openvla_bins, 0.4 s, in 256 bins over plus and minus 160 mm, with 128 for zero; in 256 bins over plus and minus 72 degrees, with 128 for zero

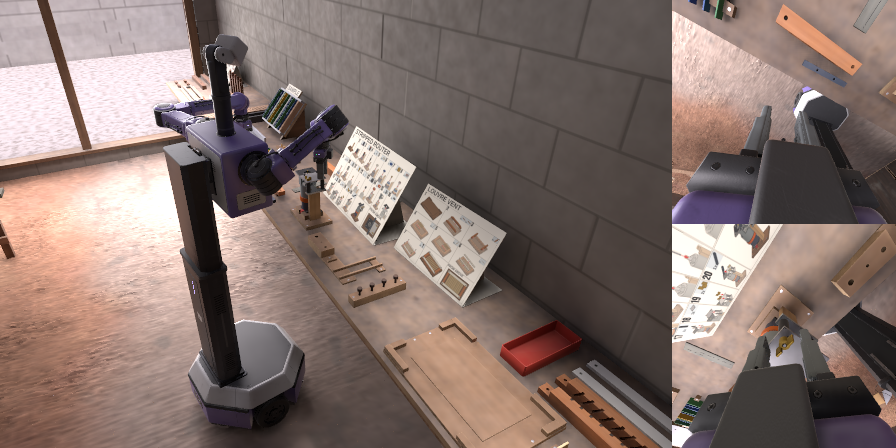R -59 -215 2040, 1 85 52, -24 51 -83, 43. L -443 -386 2307, 1 85 53, 71 37 -60, 34. Base. Camera 1131, -1 -85 -52

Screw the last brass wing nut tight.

128 128 128 128 92 106 116 128 128 128 128 128 128 92 128 128 128
